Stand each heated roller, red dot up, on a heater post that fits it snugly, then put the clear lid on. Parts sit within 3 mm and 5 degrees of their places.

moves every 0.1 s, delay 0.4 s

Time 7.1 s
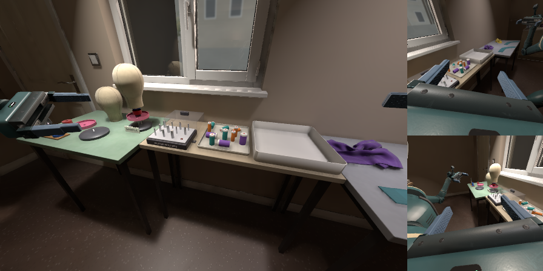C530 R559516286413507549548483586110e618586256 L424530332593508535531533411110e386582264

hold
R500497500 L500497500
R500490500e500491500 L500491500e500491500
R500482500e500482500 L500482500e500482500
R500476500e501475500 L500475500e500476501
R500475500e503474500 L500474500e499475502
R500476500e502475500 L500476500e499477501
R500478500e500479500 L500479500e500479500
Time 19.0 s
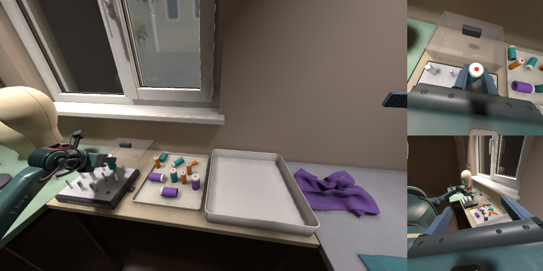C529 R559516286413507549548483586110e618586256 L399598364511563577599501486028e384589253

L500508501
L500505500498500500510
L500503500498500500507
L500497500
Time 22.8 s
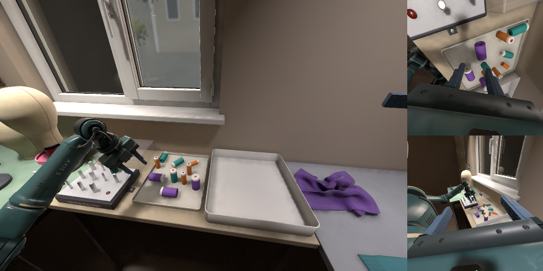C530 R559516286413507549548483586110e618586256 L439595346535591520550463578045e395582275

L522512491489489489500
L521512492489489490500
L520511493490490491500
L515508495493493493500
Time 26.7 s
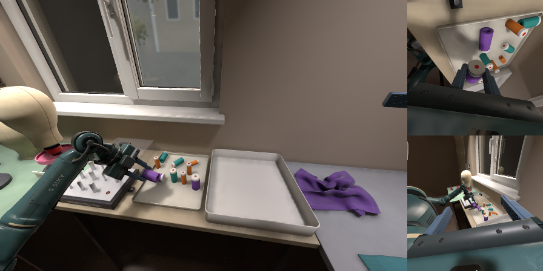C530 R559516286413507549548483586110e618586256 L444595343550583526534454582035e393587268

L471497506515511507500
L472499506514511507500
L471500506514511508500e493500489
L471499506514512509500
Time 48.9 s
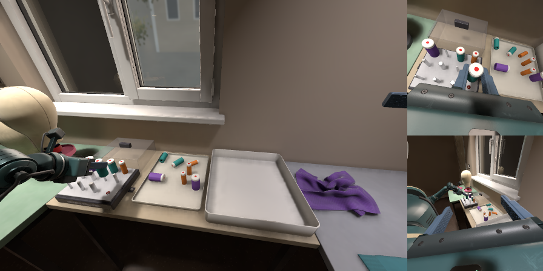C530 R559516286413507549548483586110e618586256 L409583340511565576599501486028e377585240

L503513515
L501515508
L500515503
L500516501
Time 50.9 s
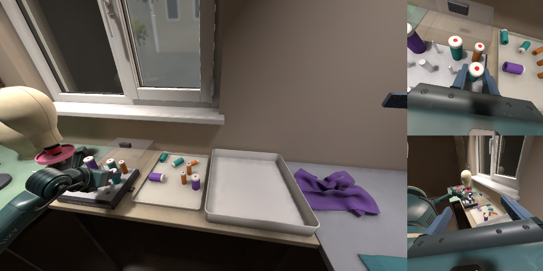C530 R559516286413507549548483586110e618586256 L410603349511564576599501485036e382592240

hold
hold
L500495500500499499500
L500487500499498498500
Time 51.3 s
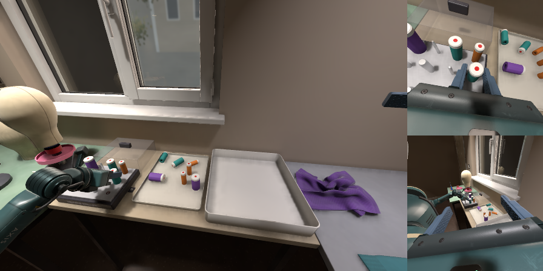C530 R559516286413507549548483586110e618586256 L411603349511564576599501485035e382592240

L500471500498495496500
L500458499496491493500
L500455499494488490500
L500461499493487489503
L499475499493486488500
L499489499494486488500
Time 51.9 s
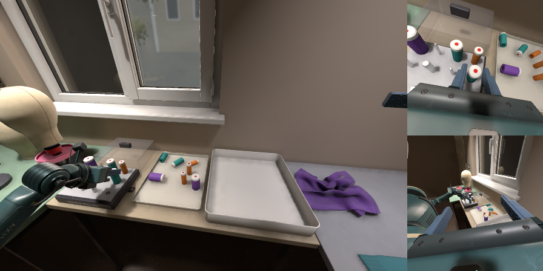C530 R559516286413507549548483586110e618586256 L411597349510565575599498489035e382591243

L500498499494486488500
L500501499493486489500
L500502499493486489500
L500502499493486489500
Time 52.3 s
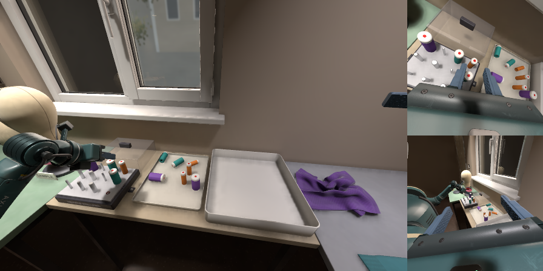C530 R559516286413507549548483586110e618586256 L410581349507570571598483508038e383587254

L500501499494486488500
L500501499494486488500
L501501499493486488500e500494508
L501500499493486489500e494488505
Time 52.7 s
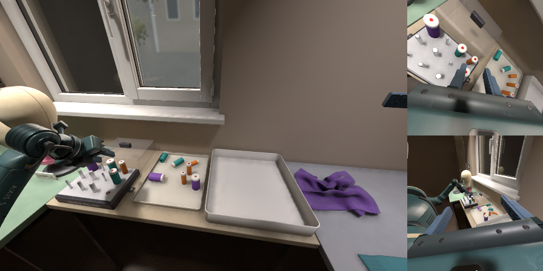C530 R559516286413507549548483586110e618586256 L410581348505576565590469530038e386587259

L500501499493486489500e494488504
L500501499493486488500e495489503
L500501499493486488500e495490503
L500500499494486489500
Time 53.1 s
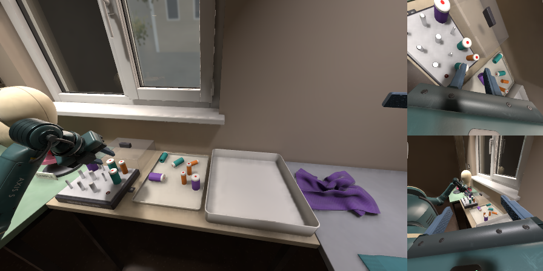C530 R559516286413507549548483586110e618586256 L410581348506581558576458550038e388586263

L501500499494486489500e497492503
L502500499493486488500e496491502
L501500499493486488500e493488500
L501501499493486488500
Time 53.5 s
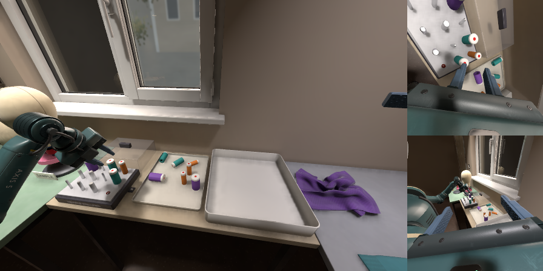C530 R559516286413507549548483586110e618586256 L410582347508586551556454569038e385582264

L500501499494486489500e497495500
L501504499494486489500e495494498
L501507499494486489500e496497497
L502511499493486488500
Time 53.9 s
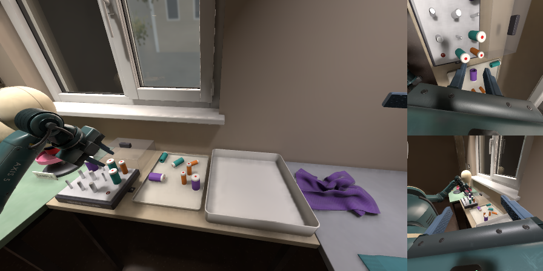C530 R559516286413507549548483586110e618586256 L411582347513588545533454582038e384578265

L502514499493486488500
L502515500493486488500
L504515501494486489500
L508514504494486489500
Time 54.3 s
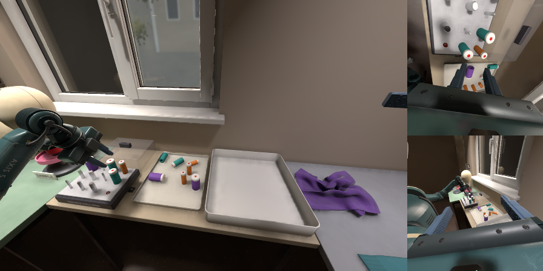C530 R559516286413507549548483586110e618586256 L411583346518590540508458590038e383576265

L520515512493486489500
L532515521493487488500
L541514528494487489500
L545513530494486489500
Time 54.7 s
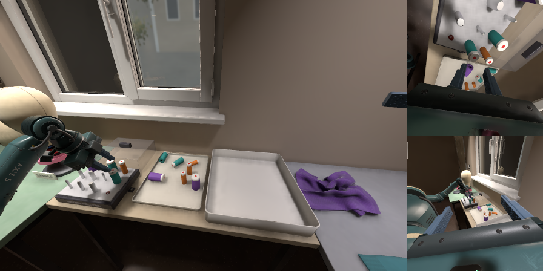C530 R559516286413507549548483586110e618586256 L412589346526590536482468593038e384579265

L546513531494486489500
L546514531494486489500
L546513531494486489500e540505523
L546514531494487489500e543504522
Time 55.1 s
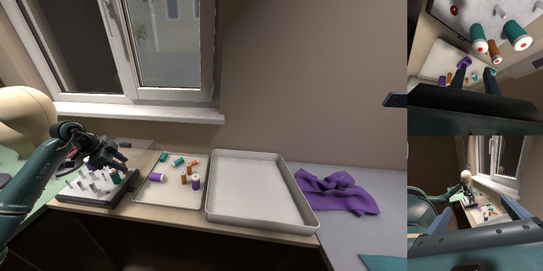C530 R559516286413507549548483586110e618586256 L424595354534588533460482590038e392583271

L545513530494487489500
L541512528495488490500
L529508520496491493500
L516505511498494496500
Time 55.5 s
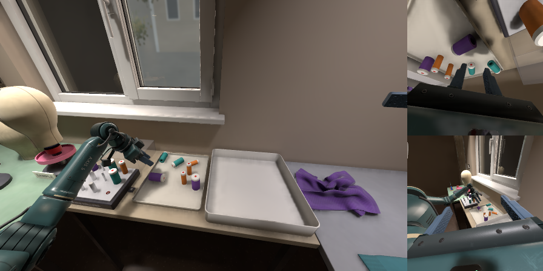C530 R559516286413507549548483586110e618586256 L443601367541585532441498581038e407585282

L506502505
hold
hold
hold
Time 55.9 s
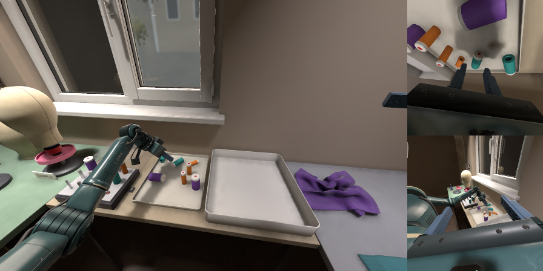C530 R559516286413507549548483586110e618586256 L460606378547582533429513570038e421584289

L500502501
L501506501
L503513502
L504521503500501500500
L505524505
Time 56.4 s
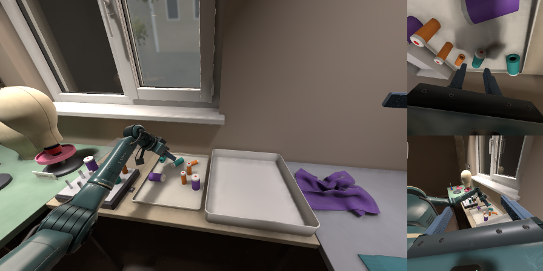C530 R559516286413507549548483586110e618586256 L461607379548581534428514568038e423584290

L504524504
L503516503
L502509502
L501503501
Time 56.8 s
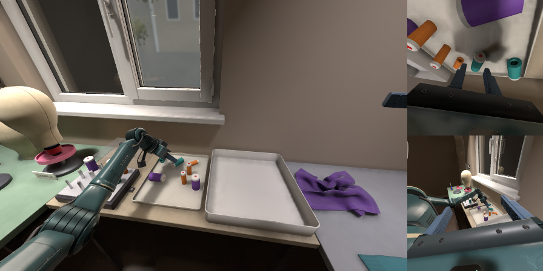C530 R559516286413507549548483586110e618586256 L462612380548581534428514568038e424584290

hold
hold
L499500500500500500462
hold
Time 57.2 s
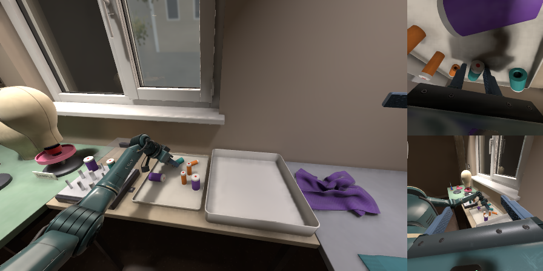C530 R559516286413507549548483586110e618586256 L464619381548581533428514568038e426585290

hold
hold
hold
hold
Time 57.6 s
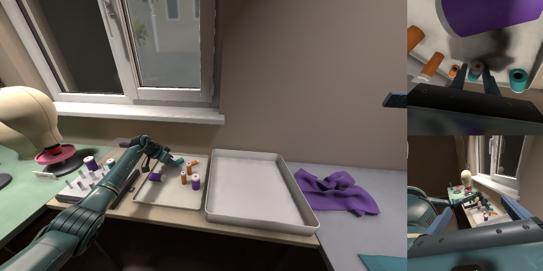C530 R559516286413507549548483586110e618586256 L464619381548581533428514568031e426585290

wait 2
L500496500
L497490499501501502500
L486479495504502505500
L474471491506504508500
L464467487507505510500
L458466484507505510500
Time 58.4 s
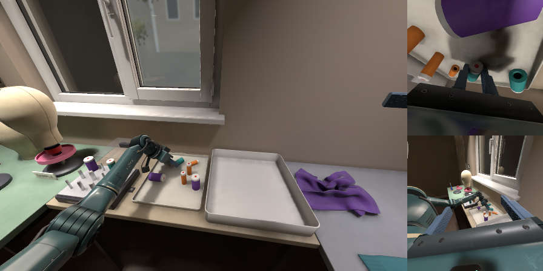C530 R559516286413507549548483586110e618586256 L464619381548581533428514568028e426585290

L454467482508505510500e468499486
L453468482508505509500
L454467483508506509500
L454467483508506509500
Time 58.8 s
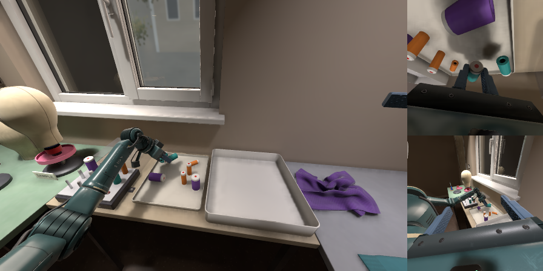C530 R559516286413507549548483586110e618586256 L454608378541583537431502572028e418585287

L453470483509506509500
L452475482510506509500
L449484481510507510500
L446491480510508510500
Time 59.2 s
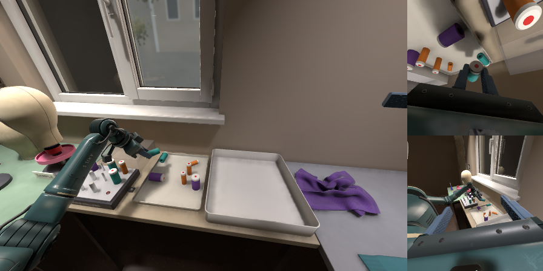C530 R559516286413507549548483586110e618586256 L435594371533583544438484576028e404584281

L445497479511509510500
L445499479511509510500e475502462
L446499479511509509500e479501463
L447499479510510509500
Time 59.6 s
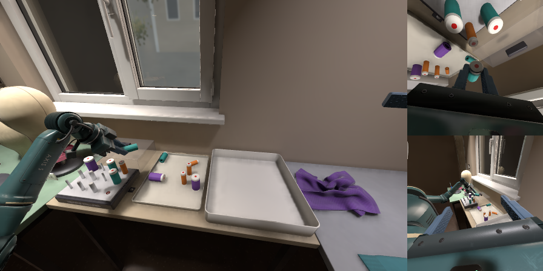C530 R559516286413507549548483586110e618586256 L415584363526581553448465578028e391581272

L446499479510511510500
L448499479510511510500
L457499483510511510500
L469499488510512510500
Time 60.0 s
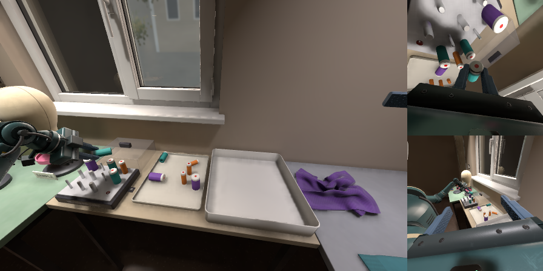C530 R559516286413507549548483586110e618586256 L392583355523575562465447577028e380581257

L484500494509513511500
L494499498509513511500
L500499500508513511500
L501499500508514511500
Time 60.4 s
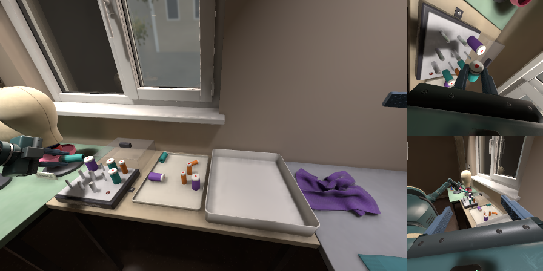C530 R559516286413507549548483586110e618586256 L372582346524568569485432572028e374579243

L501500500508514511500
L501500500508514512500e503505502
L501500501508514512500
L501499501507514513500
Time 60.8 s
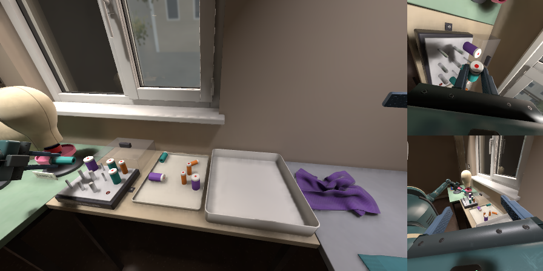C530 R559516286413507549548483586110e618586256 L367582345527563573509423563028e373579240

L501499500507514513500
L501500499507514513500
L500500499507513514500
L500500500506513514500
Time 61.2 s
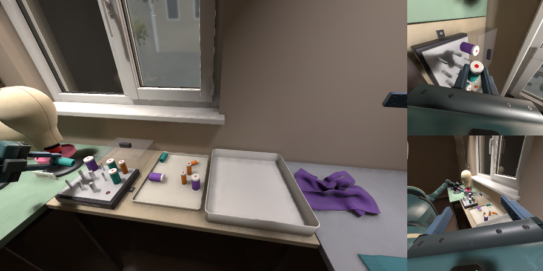C530 R559516286413507549548483586110e618586256 L368582345532559574534420550028e374580241

L501500500506513514500
L501500500506513514500
L500500500507512515500
L500500500507512515500
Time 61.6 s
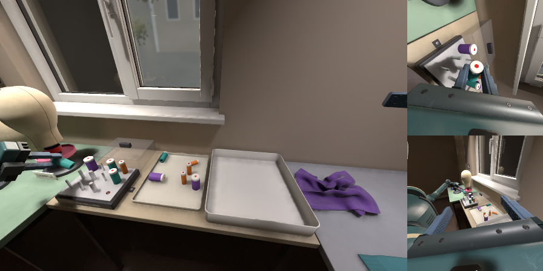C530 R559516286413507549548483586110e618586256 L368581345535559573557425533028e374580241

L500500500507512515500
L500500500507511515500
L499500500507511515500
L499500500507511515500
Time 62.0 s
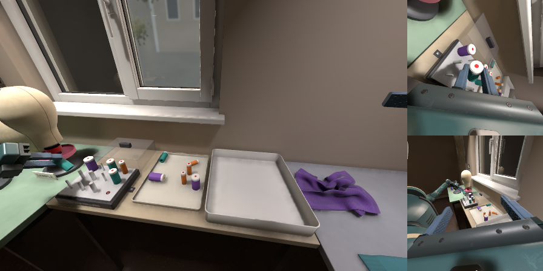C530 R559516286413507549548483586110e618586256 L368581345537559572576436514028e374579242

L499500500507511515500
L500500500507510515500
L500500500508510515500
L500499500508510515500e502504499
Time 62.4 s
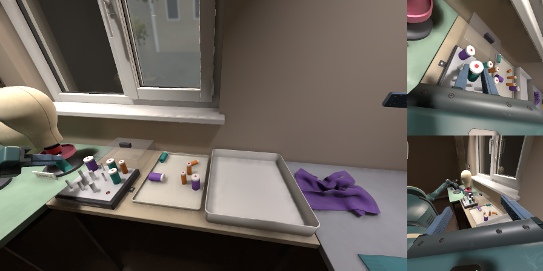C530 R559516286413507549548483586110e618586256 L368582345536560572589454495028e373578241

L500500500508510515500
L500500501508510514500
L499500501507507510500
L500499500504504506500
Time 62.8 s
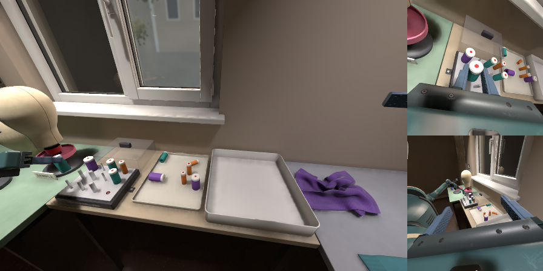C530 R559516286413507549548483586110e618586256 L368582345534560573594476477028e373578240

L500500500502502503500
hold
hold
hold
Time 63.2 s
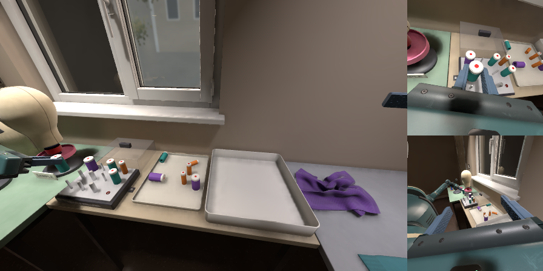C530 R559516286413507549548483586110e618586256 L368581345532558575593497463028e374580239

L503501505
L505502512500500501500
L507505517
L507509518501500501500
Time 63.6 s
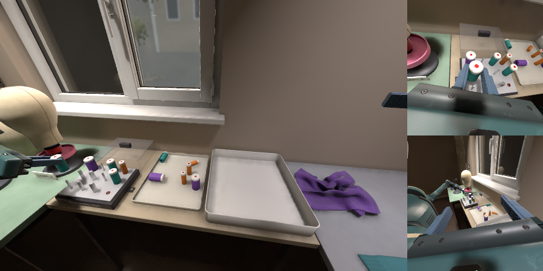C530 R559516286413507549548483586110e618586256 L368582345532557576592500461028e374580239

L506513514501500501500
L503516508
L501516503
L500516501
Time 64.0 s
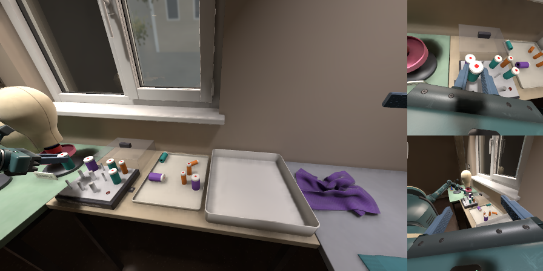C530 R559516286413507549548483586110e618586256 L370583350532558575592501461028e375580242

L500517500
L500519500
L500522500
L500526500
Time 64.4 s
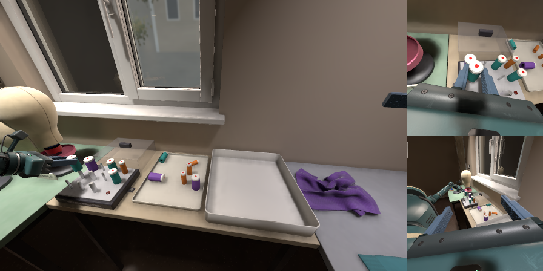C530 R559516286413507549548483586110e618586256 L371589353531557576592502461028e377583245

L500525501
L501522502
L501516502
L501510502
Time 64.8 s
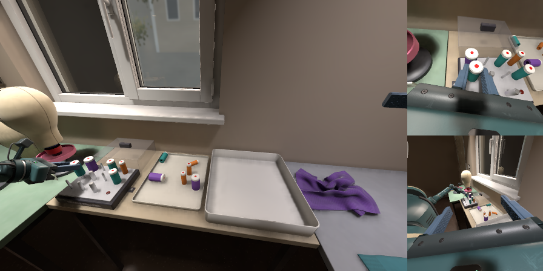C529 R559516286413507549548483586110e618586256 L371596353531557576592502461028e378585244

L501507501
L500504500498500501510e501502501
L500503500498500501507
L500502500
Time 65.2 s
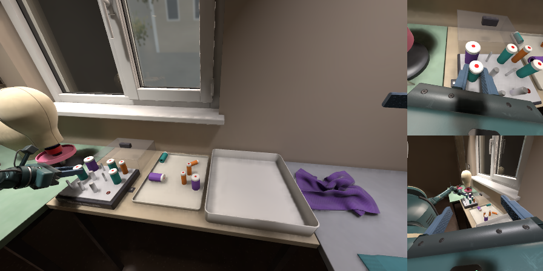C529 R559516286413507549548483586110e617586257 L371601354531556577592502461028e379588243

hold
hold
hold
hold
